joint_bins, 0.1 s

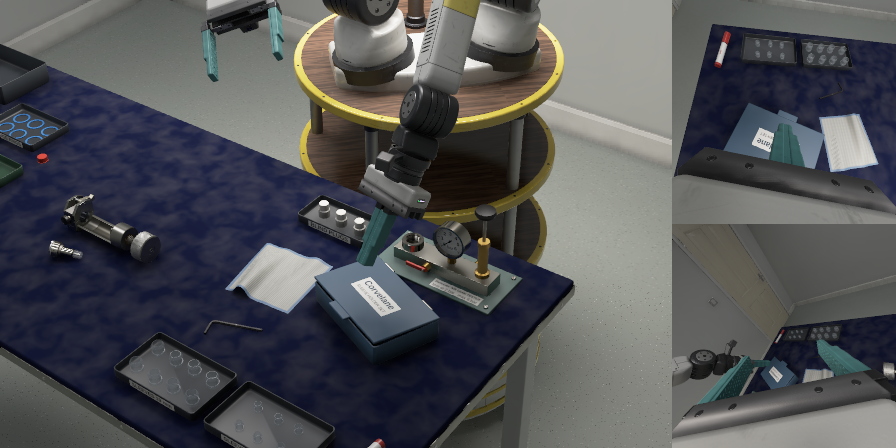R joints 56 -13 -11 146 89 52 64, 407 -404 374, 92 -2 -40, -17 -93 -33, 110. L joints -34 52 -9 86 37 23 119, 683 -240 141, 28 -44 -85, -84 -54 0, 0. Camera 2104 -443 1284, -80 9 -60, 13 99 -3

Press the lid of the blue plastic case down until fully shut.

128 128 128 128 128 128 128 255 131 136 133 123 130 123 125 0
